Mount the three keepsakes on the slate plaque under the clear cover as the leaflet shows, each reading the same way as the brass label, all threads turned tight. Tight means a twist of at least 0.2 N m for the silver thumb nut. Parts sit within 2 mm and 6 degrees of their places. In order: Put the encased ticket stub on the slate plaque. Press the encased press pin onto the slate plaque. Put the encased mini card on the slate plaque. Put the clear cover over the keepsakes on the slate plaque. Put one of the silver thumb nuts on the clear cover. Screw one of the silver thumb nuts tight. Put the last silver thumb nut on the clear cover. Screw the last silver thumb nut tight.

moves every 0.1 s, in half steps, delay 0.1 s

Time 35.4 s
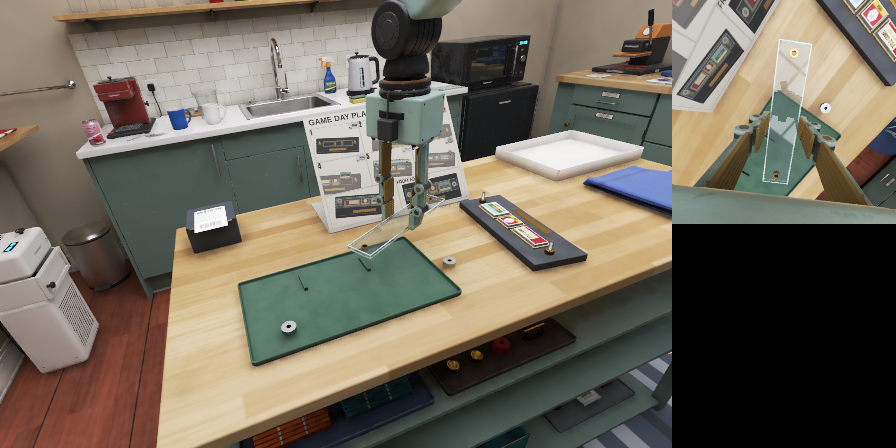C530 R536589412499600500580501439055e590426342

R623500528499450496500
R623500528500452498500
R622498530500452498500
R623498528499450496500
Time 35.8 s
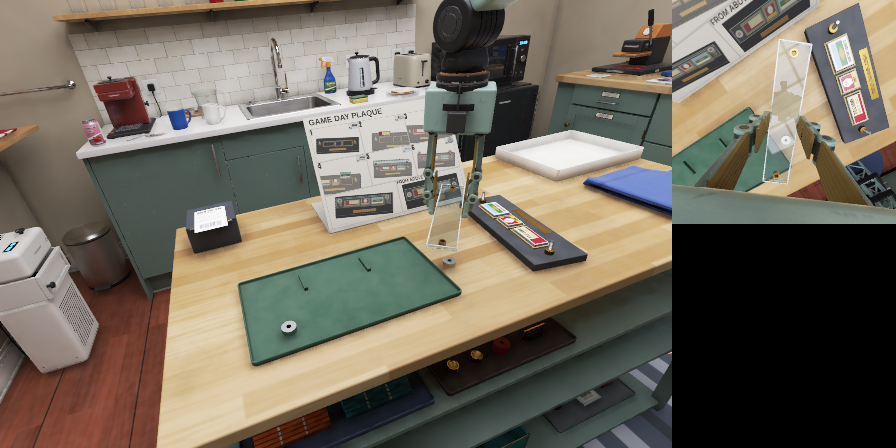C530 R563589419498600500597502474055e606420347

R619502529499450496500
R617506528501452496500
R611508525500456498500
R587518521500470498500
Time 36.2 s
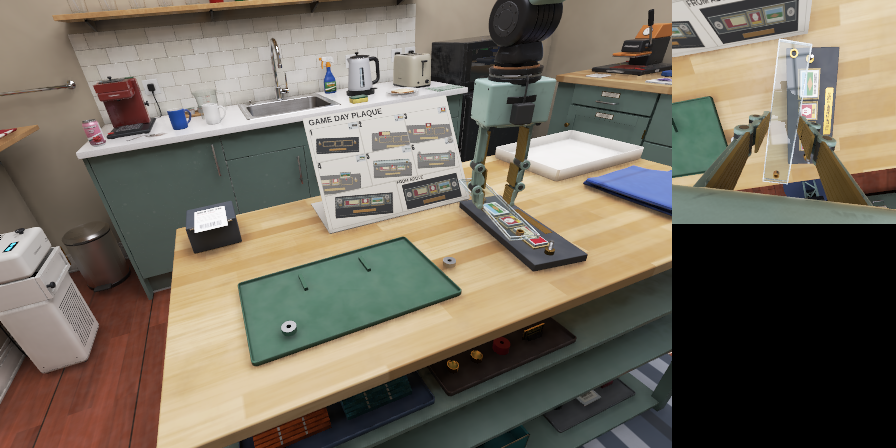C530 R588591425498600500599502512055e621418353

R561526513499484496500
R529528507
R508520502
R500510500
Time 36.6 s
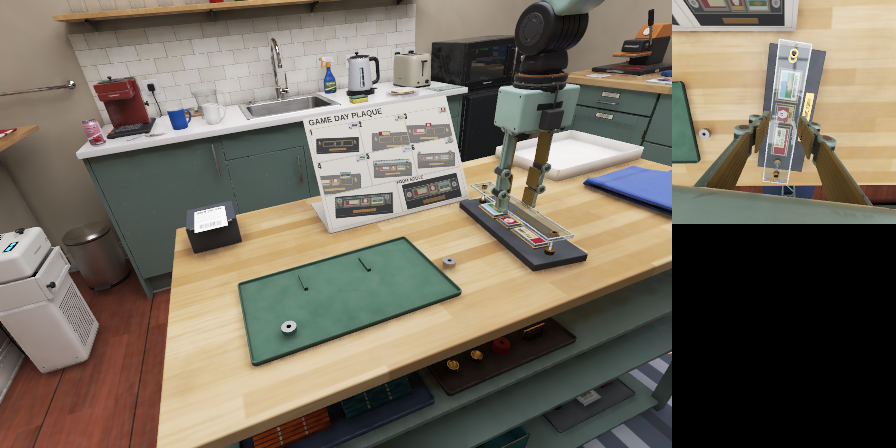C530 R597596427500600499598500519055e624421357

hold
hold
hold
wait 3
R500504500
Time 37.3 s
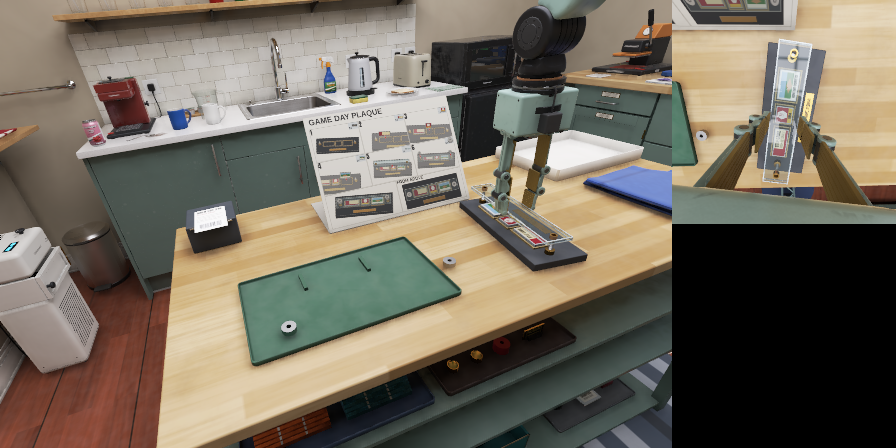C530 R597596427500600500598500519055e624421357

R500506500
R500508500
R500506500
R500506500
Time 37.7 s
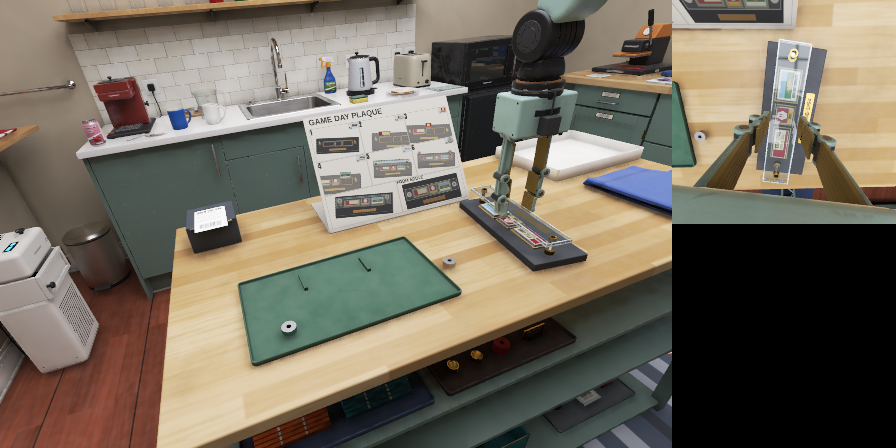C530 R597598427500600500598500519055e624422358

R500506500
R500508500
R500512500
R500514500
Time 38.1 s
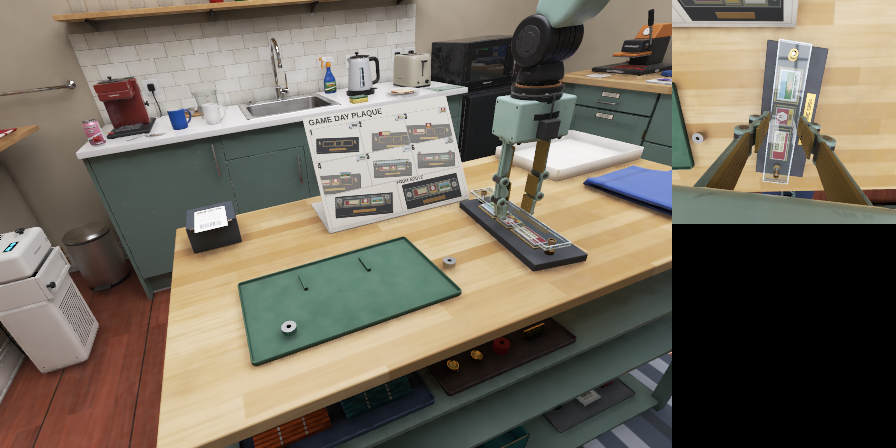C530 R597600427500600500598500519055e623424358

R500514500502498500500
R500510500
R500508500
hold
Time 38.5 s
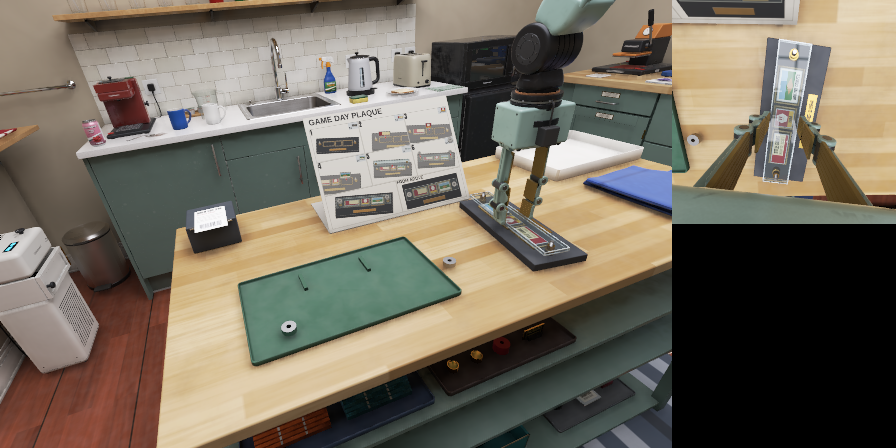C530 R597603427500600500598500519055e623425359

hold
hold
R500502500500500500512
hold
hold
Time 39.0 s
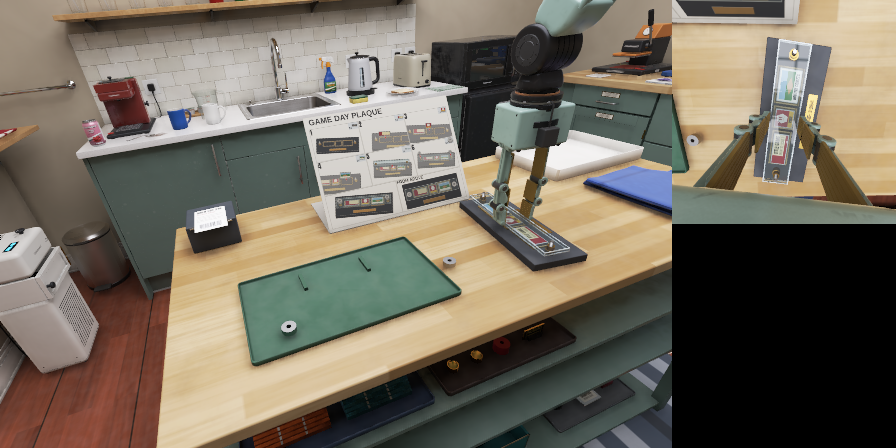C530 R597603427500600500598500519058e623425359

hold
hold
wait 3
R498484500
R493466496500496500500
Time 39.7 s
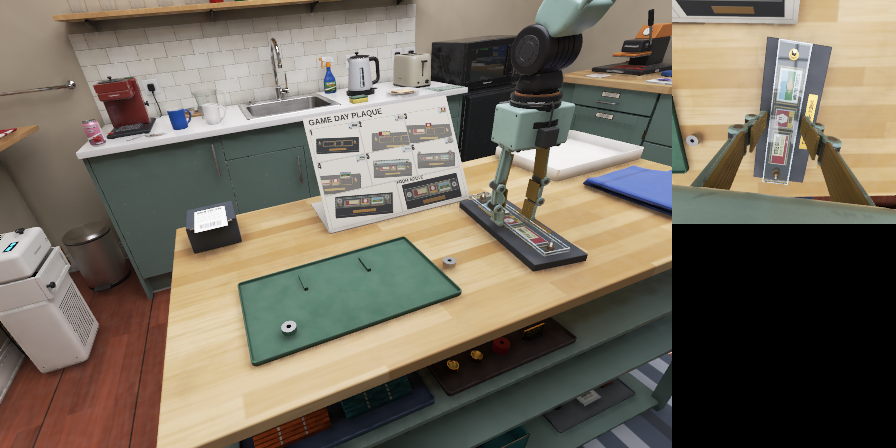C530 R597603427500600500598500519067e623425359

R474456481500476500500
R450458469500454500500
R432470457498438500500
R425482451498430500500
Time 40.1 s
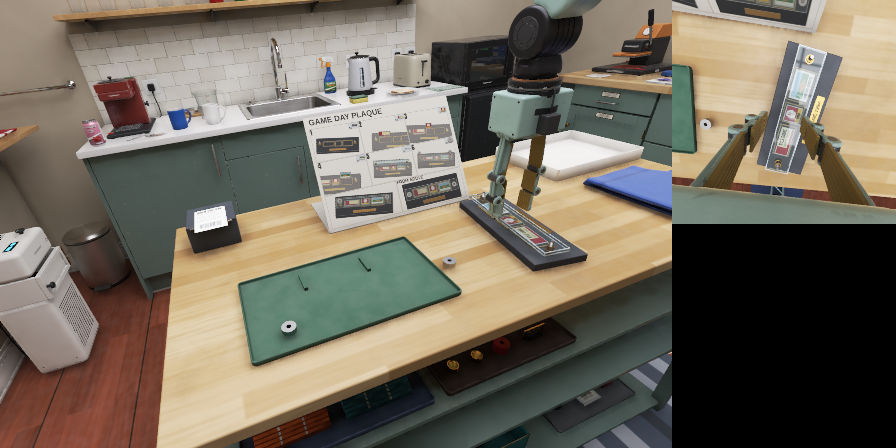C530 R589594422500600501590500543067e618418352

R422494450498428500500
R420498450498428500500
R420502450500426500500
R420506448500428502500
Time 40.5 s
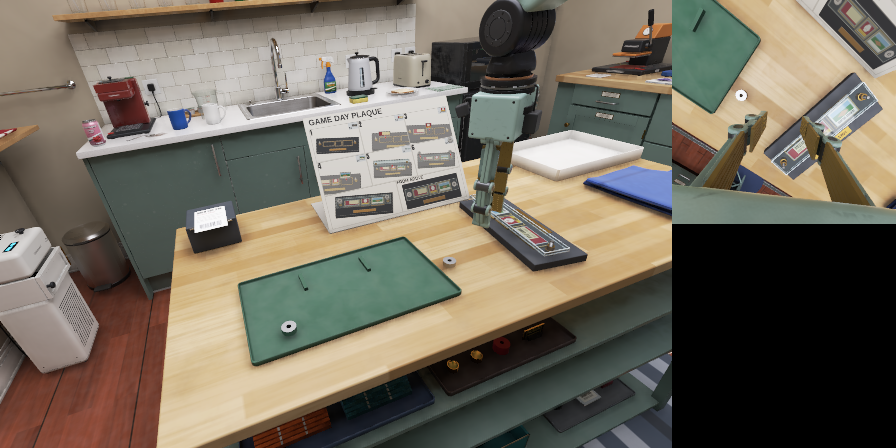C530 R572593411501600501553499584067e606417345

R424514450498430501500
R430524456498434501500
R447536464498446501500
R464540477500464502500
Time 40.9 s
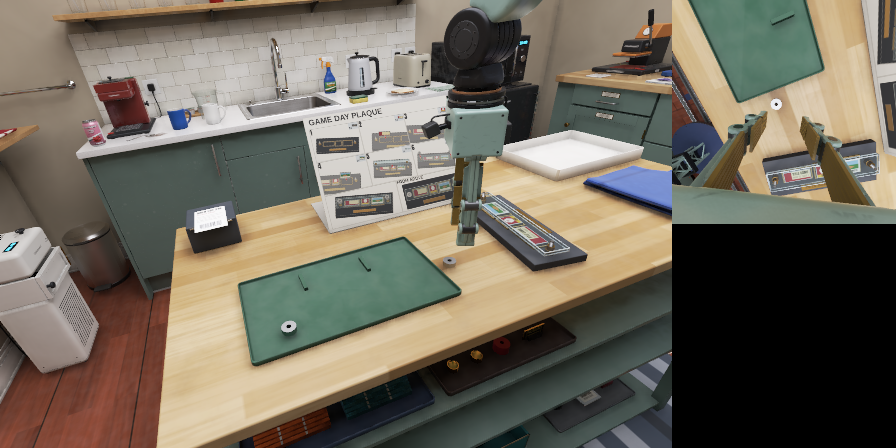C530 R556597400501600500503500600067e595420340

R483536492499482504500
R497526497
R500512500
hold
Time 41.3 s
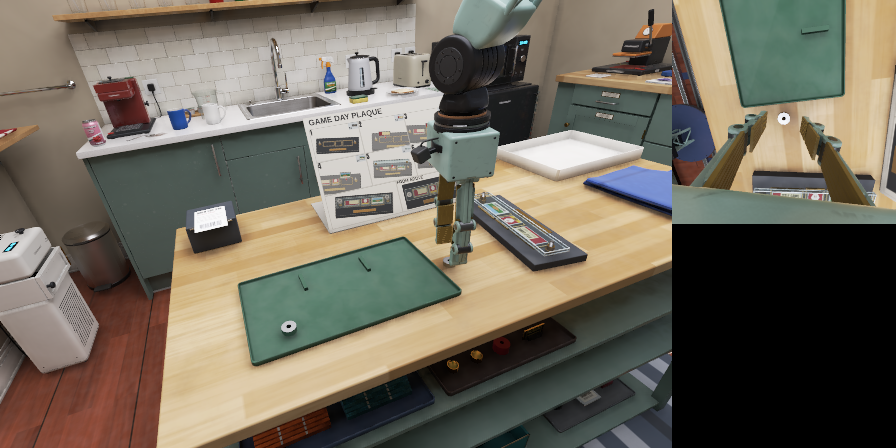C530 R553604398501600500491500600067e593424342

hold
hold
hold
R500516500500500500475
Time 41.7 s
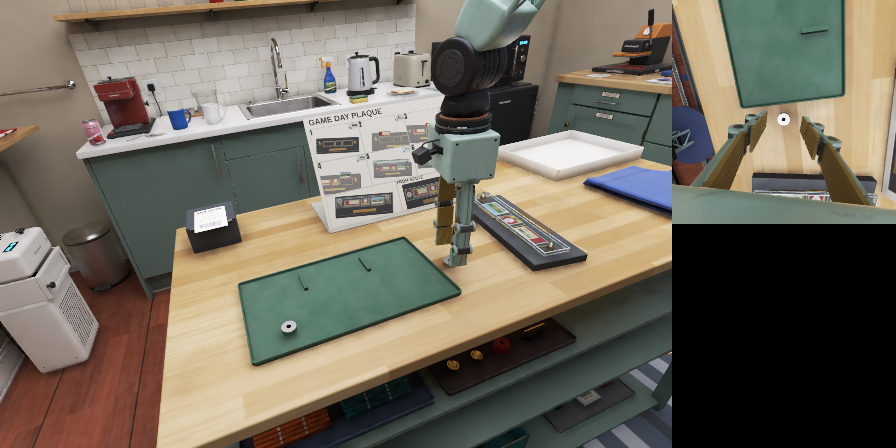C530 R552604398500600500491500600067e593424342

R500530498
R500534498
R500526498
R500514502
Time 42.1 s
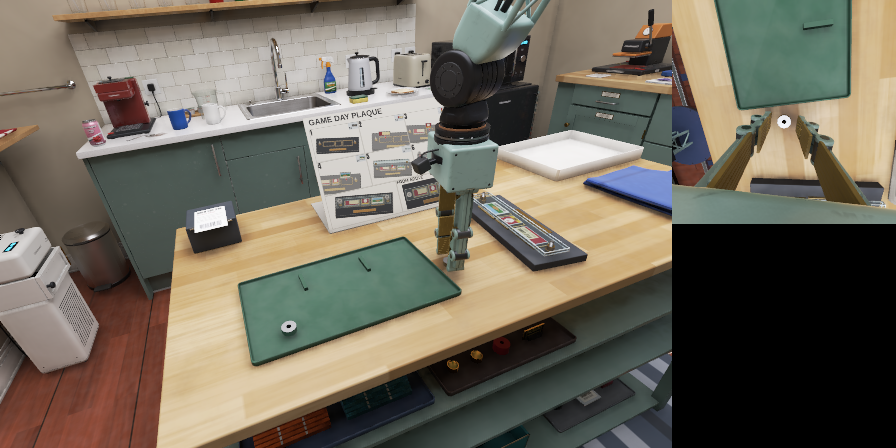C530 R552609398500600500491500600043e591428344

R500506502
hold
hold
R500500500500500500473
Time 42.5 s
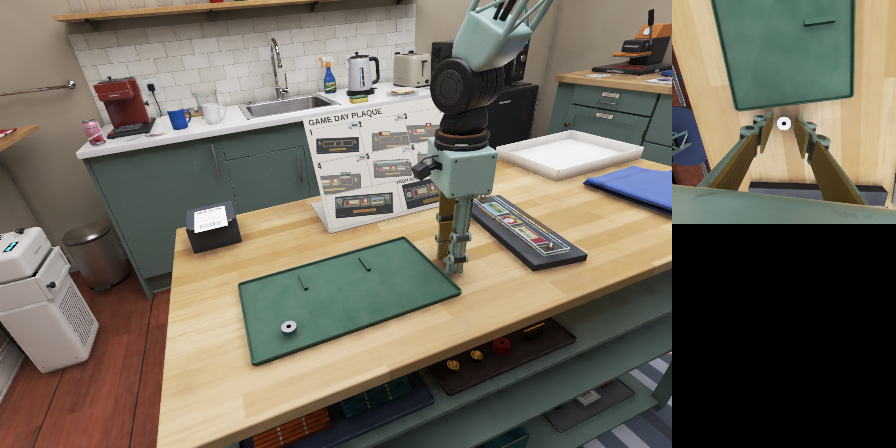C530 R552611398500600500491500600042e591428345

hold
hold
hold
hold
hold
